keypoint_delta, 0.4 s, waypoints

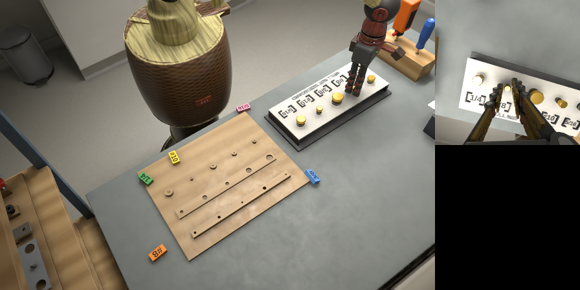R 353 820 778, -1 100 0, -62 -1 -79, 22. Base. Camera 891, -8 81 58, 100 9 0

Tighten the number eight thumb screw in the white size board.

R500500501485500483515500516 B500500500
